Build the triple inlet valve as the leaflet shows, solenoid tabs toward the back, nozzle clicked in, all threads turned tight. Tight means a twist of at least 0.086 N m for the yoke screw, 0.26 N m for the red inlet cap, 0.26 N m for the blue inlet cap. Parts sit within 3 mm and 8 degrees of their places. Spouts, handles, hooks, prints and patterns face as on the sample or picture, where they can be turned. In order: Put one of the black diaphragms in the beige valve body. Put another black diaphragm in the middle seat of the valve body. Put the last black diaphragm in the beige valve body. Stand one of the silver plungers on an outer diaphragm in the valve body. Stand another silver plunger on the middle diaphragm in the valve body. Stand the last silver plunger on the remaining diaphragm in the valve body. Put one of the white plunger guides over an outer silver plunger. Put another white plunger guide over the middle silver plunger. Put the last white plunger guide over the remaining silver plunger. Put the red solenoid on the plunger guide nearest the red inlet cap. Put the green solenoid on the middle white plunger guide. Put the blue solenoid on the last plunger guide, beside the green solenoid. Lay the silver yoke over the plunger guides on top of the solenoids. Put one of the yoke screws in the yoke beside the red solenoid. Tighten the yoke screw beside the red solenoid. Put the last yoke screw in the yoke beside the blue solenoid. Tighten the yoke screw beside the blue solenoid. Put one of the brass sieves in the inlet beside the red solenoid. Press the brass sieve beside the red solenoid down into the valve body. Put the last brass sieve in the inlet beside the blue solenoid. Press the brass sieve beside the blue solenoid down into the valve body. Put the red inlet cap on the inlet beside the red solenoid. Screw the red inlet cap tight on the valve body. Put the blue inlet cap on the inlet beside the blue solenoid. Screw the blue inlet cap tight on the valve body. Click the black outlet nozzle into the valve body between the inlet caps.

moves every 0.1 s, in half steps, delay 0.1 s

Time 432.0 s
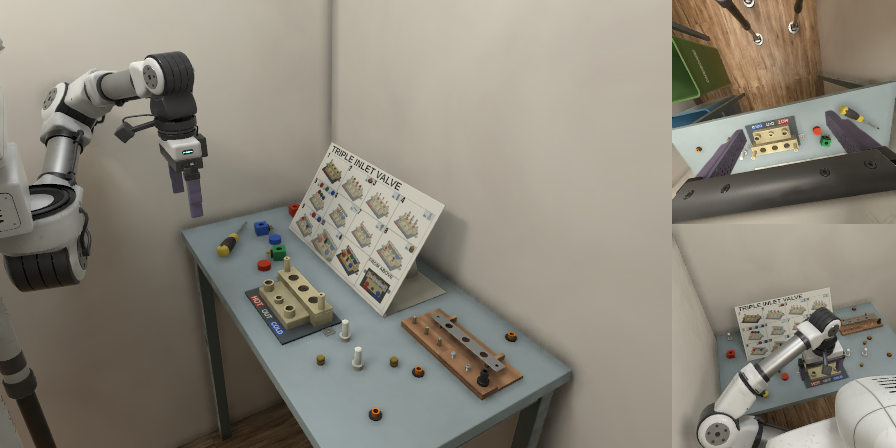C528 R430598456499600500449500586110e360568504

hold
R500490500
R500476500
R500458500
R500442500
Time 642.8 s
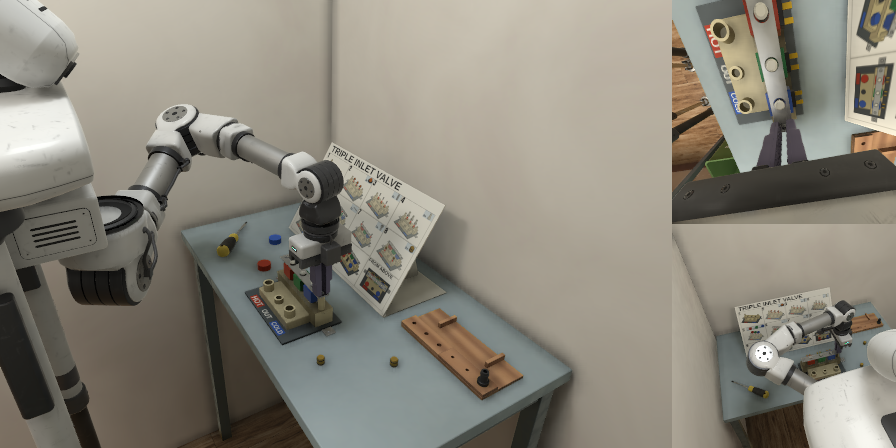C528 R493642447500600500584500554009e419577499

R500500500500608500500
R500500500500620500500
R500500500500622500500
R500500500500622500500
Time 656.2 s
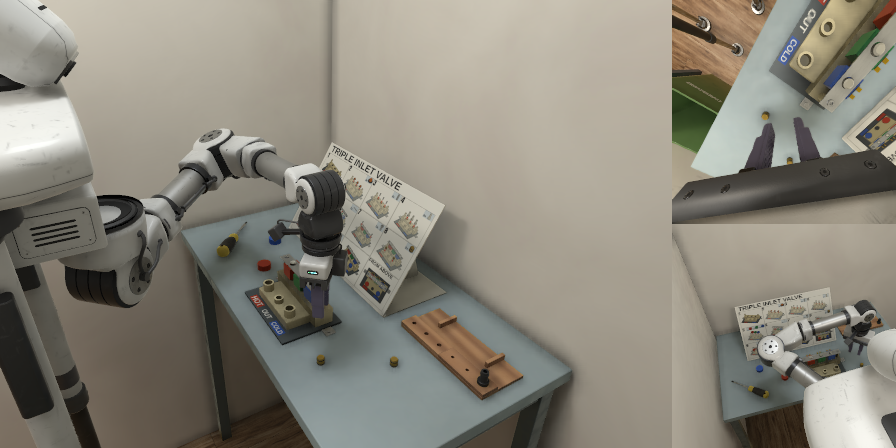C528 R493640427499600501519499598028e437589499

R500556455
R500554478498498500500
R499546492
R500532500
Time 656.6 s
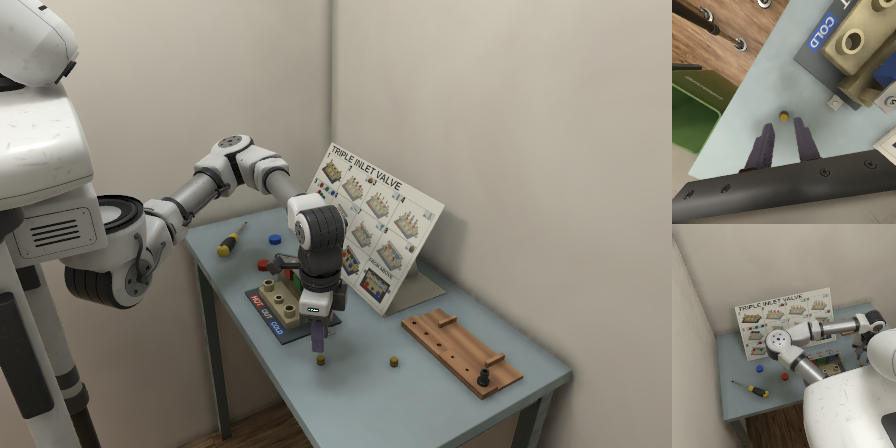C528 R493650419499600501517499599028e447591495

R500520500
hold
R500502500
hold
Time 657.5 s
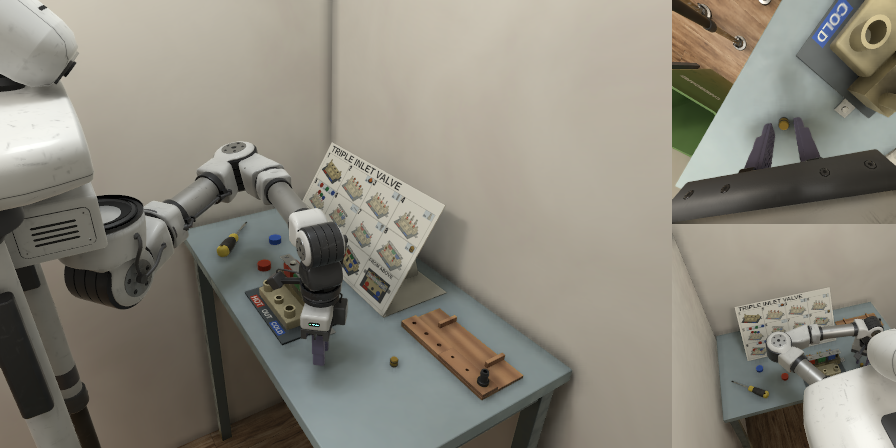C528 R493657419499600500516500599028e447595496

R500508500
hold
hold
R500500500500500500480
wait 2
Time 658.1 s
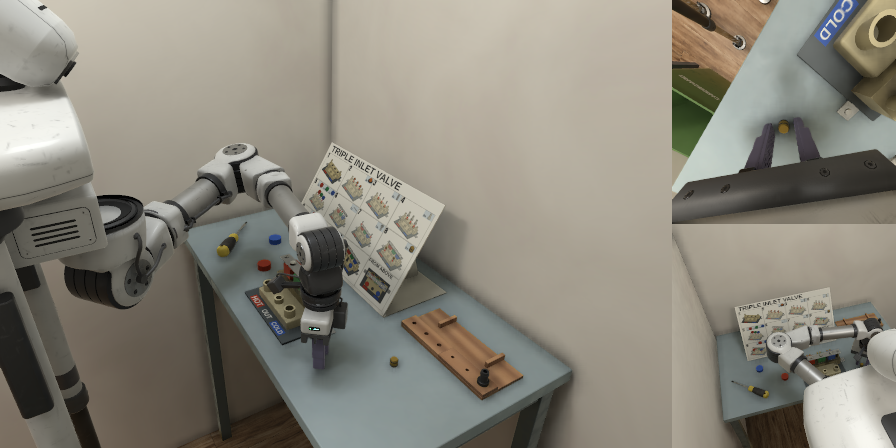C528 R493659419499600500516500599028e448596496

hold
hold
hold
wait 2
R500488500
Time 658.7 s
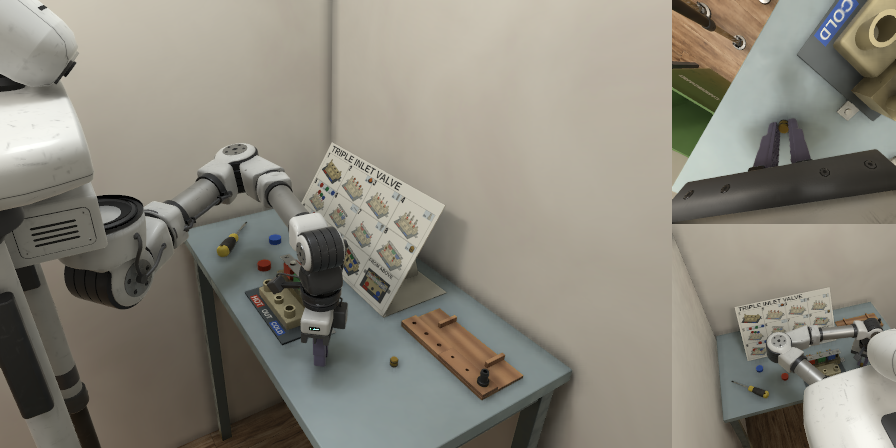C528 R493659419499600500516500599014e448596496

R497474506
R485462524500496500500
R471454546500490500500
R459454568500486500500
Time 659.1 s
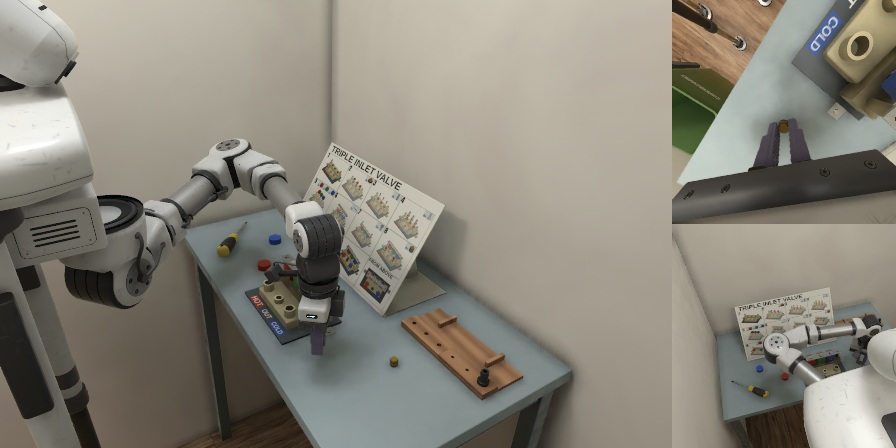C528 R490652423500600500513500599014e440593498

R450462584500482502500
R444470593502480502500
R444472595502480500500
R442476595502482500500
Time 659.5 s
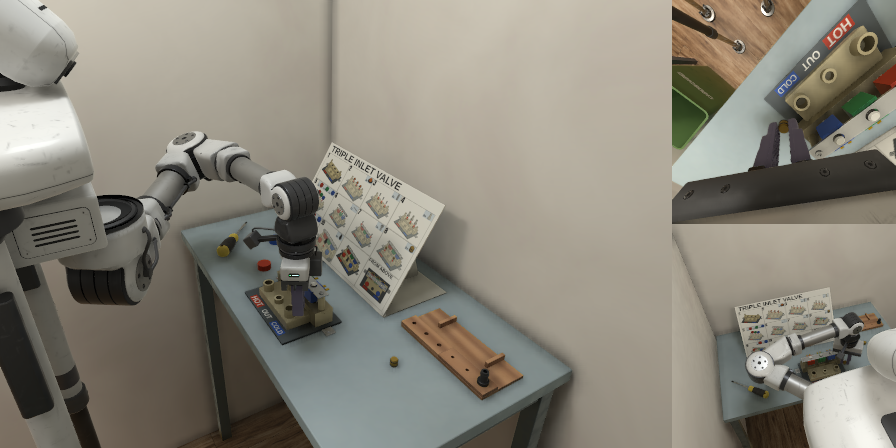C528 R480645440499600500500500600014e421593503

R442482595500482502500
R447488590500482502500
R453496581500482500500
R462510562502486500500
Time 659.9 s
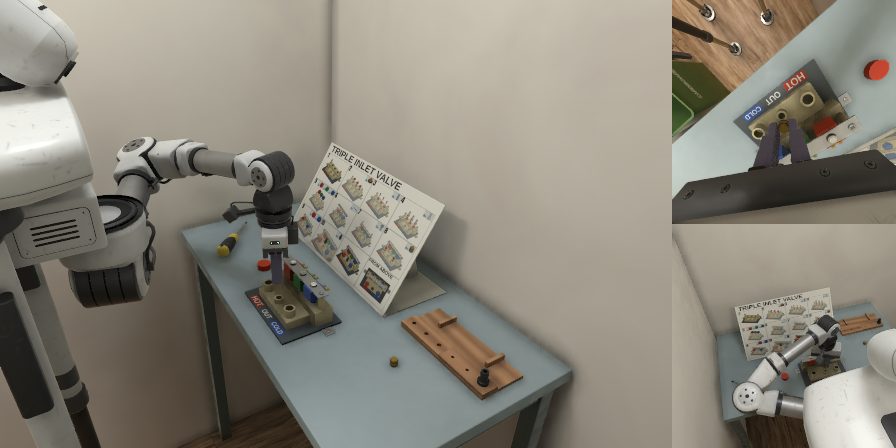C528 R469641459499600500487500599014e394596503

R474522542502492502500
R488524522
R497520508500498500500e491504496
R500512500
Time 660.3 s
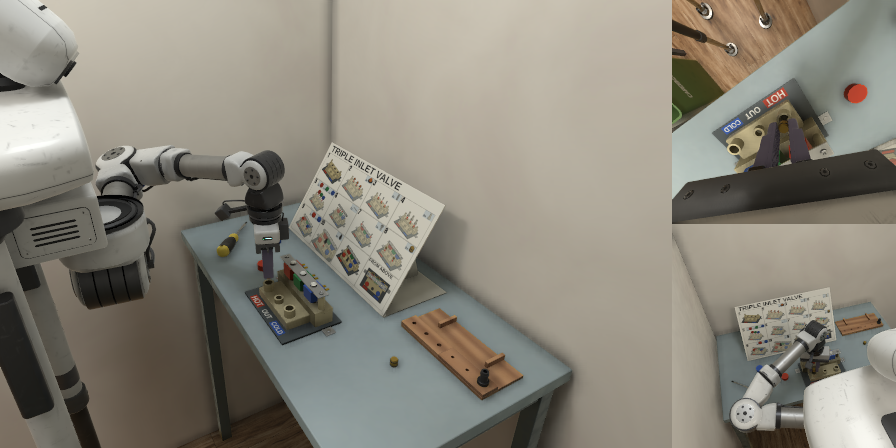C528 R464645467498600500482500598014e383601501

hold
hold
R500504500
R500508500
R500510500
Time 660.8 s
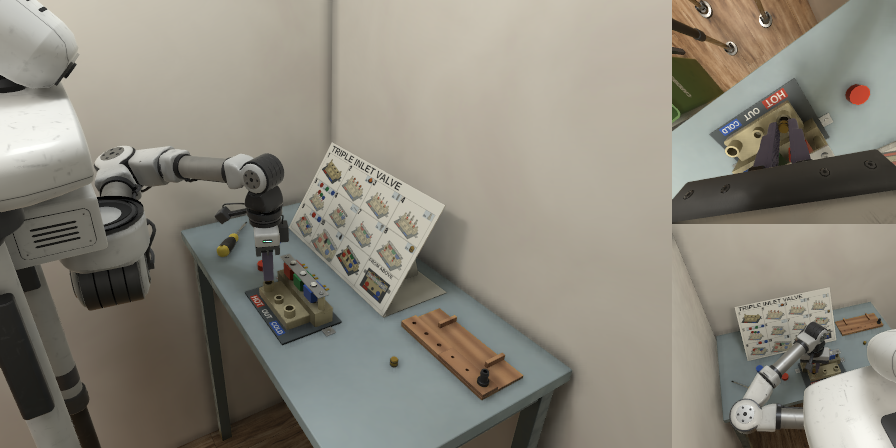C528 R464647467499600500481500598014e382601501

R500510500
R500512500
R500512500
R500514500
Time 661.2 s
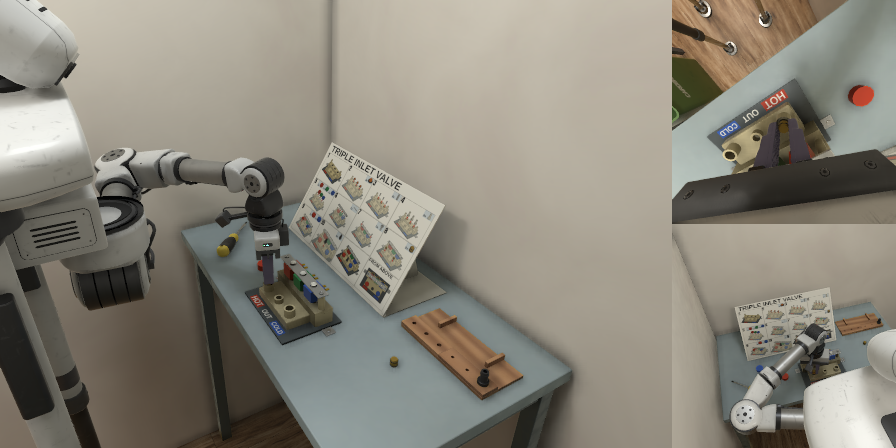C528 R464649467499600500481500598014e382602501

R500518500
R500522500
R500526500
hold
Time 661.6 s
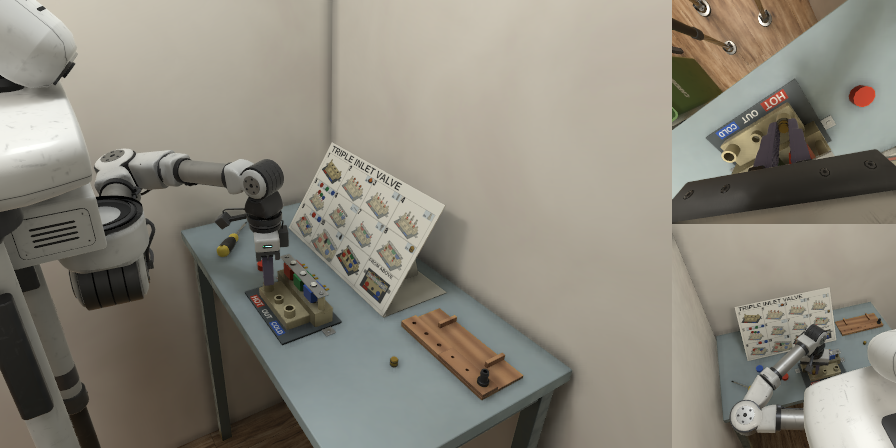C528 R464650467499600500481500598014e382603501

R500516500
R500508500
R500502500
R500500500
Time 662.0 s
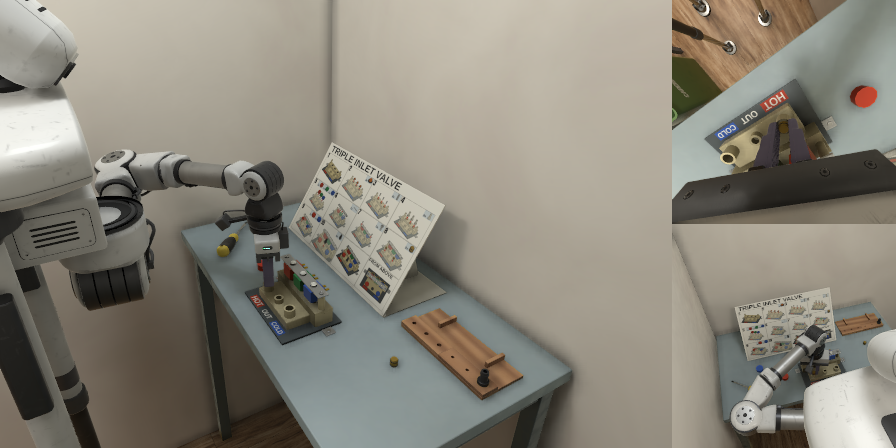C528 R464650467499600500481500598014e382603501

hold
hold
R500500500500500500510
R500500500500500500505
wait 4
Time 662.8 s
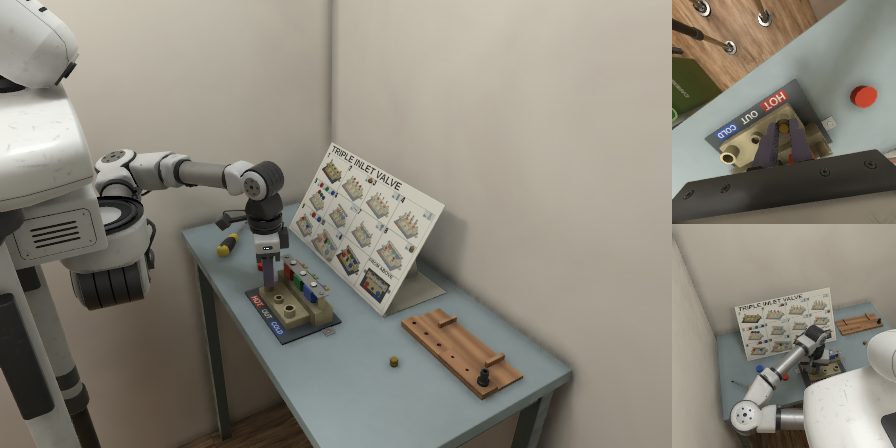C528 R464650467499600500481500598019e382602501

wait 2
R500492500
R500486500
R500486500
R498490502500500502500
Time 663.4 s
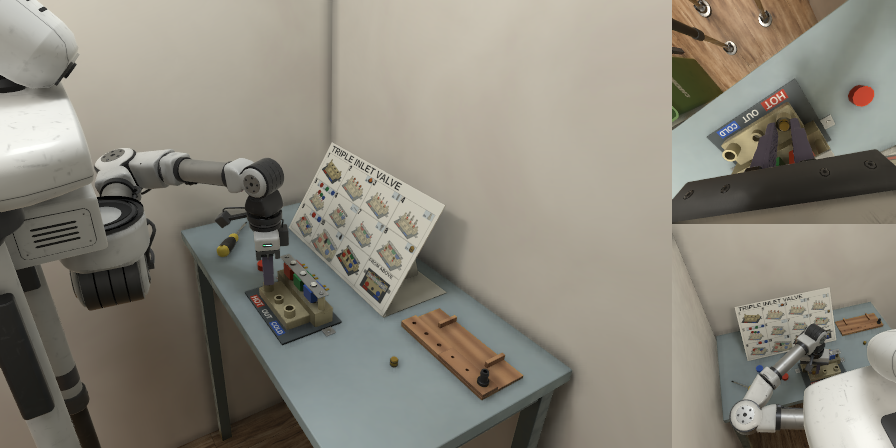C528 R464648467499600500481500598019e382602501

R495494507497500516500
R490494512495500530500e536452505
R488496512494500535500e545432500
R488498512494500533500e545446500
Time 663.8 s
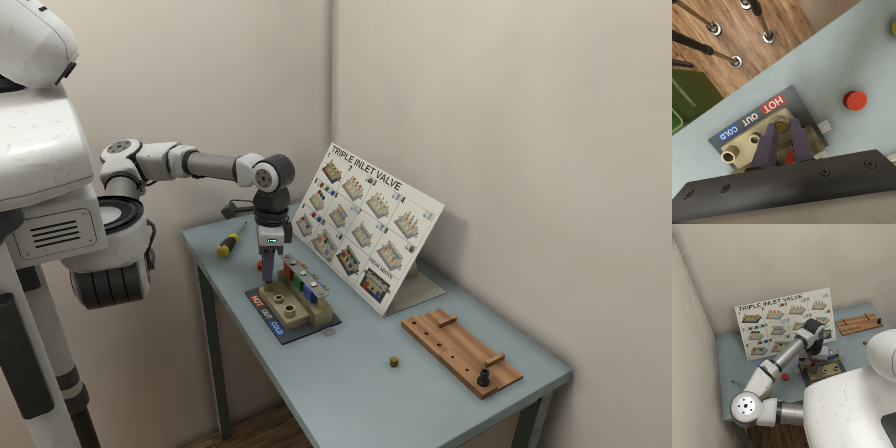C528 R462647469485599497481500598019e386597502

R492504509496500522500
R497510504
R500512500
R500512500
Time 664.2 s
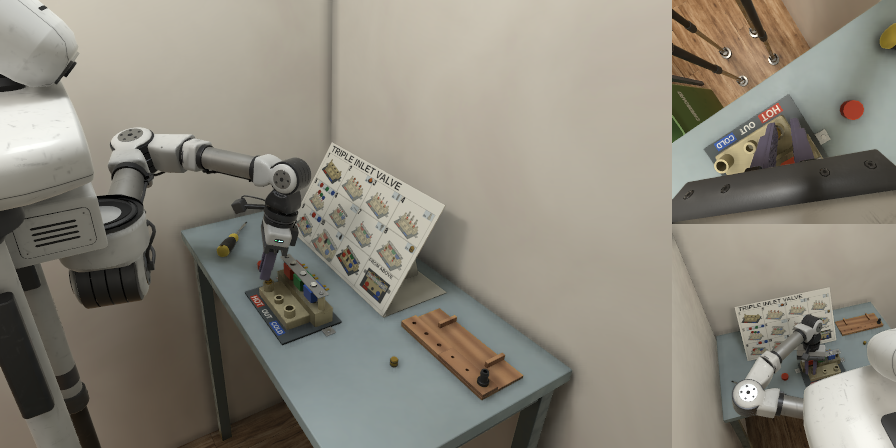C528 R461648470472596495481500598019e392590502

R500518500
R500522500
R500528500
R500528500
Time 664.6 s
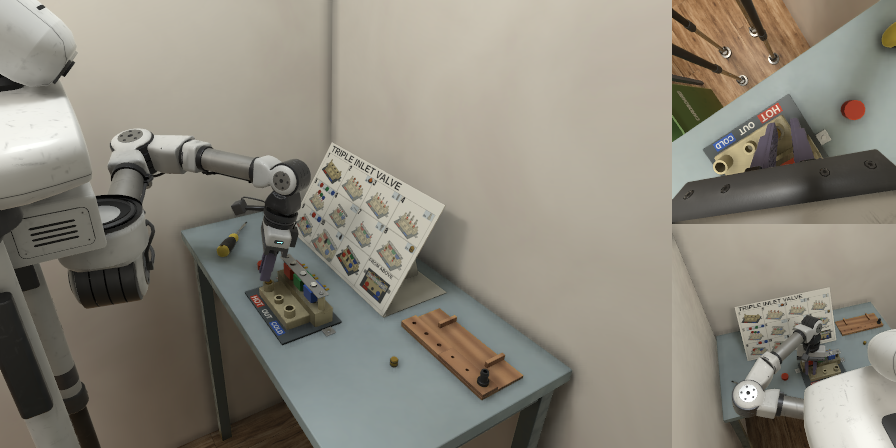C528 R461649470473596495481500598019e392591502

hold
hold
R500508500
R500502500
R500500500
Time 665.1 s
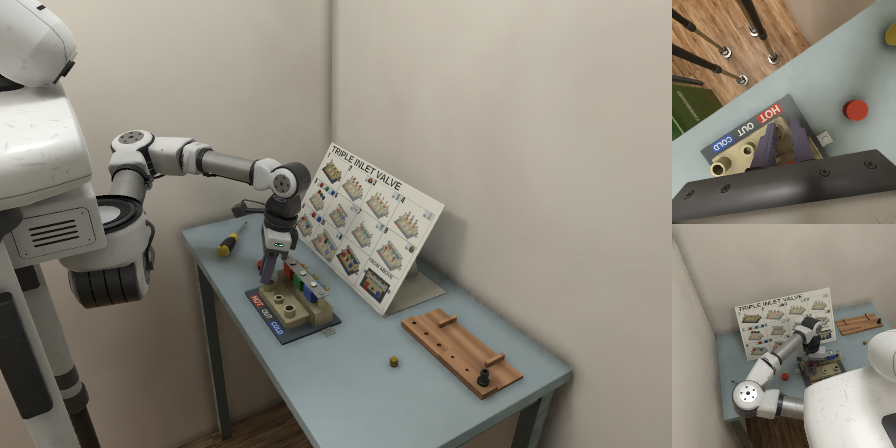C528 R461650470472596494481500598019e392592502

hold
hold
R504490501500500500508
R508476499
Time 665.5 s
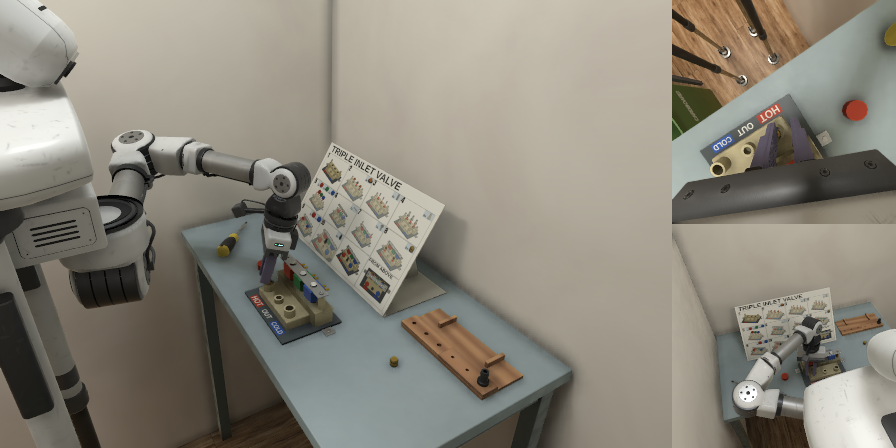C528 R461650470472596495481500598019e392592502

R522458492500500498500
R536446480503500496500
R558448462503500494500
R573460444501500492500
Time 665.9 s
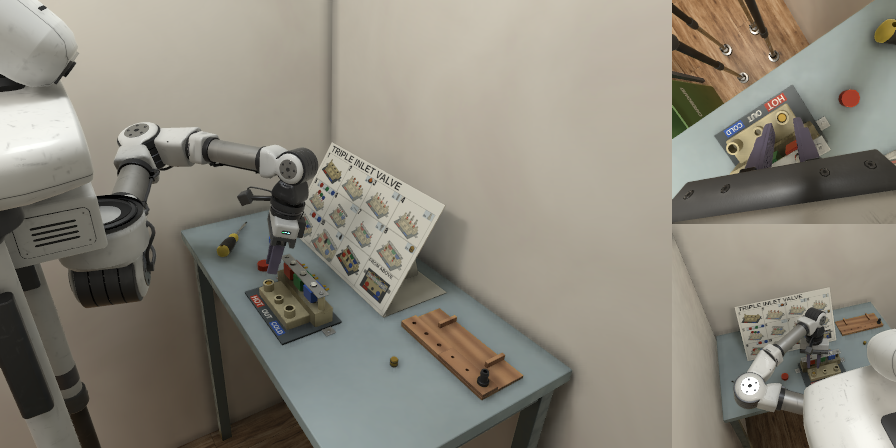C528 R467640467474597496481499598027e396588502

R582474432502500490500e592470495
R585482426502500488500e596472489
R587490426502500488500e599478483
R587496426500500488500e597486479
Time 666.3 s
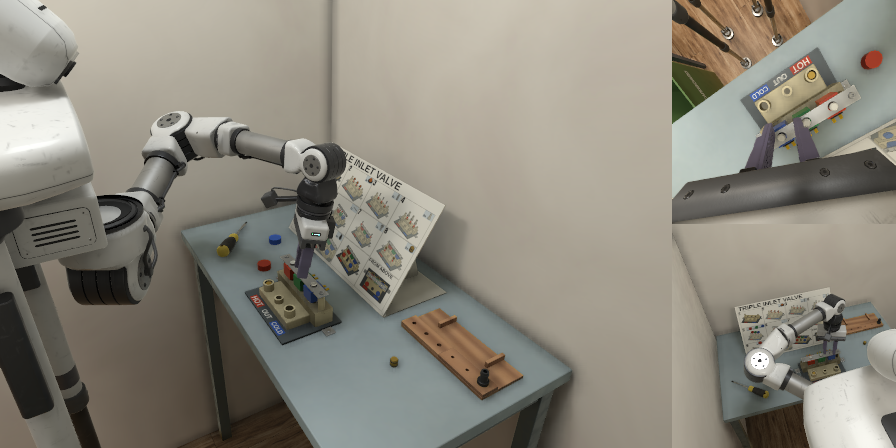C528 R487635451482598498482499598027e421580500

R587500426500500488500e596488475
R587504426502500488500
R587508426502500488500
R586514428502500488500
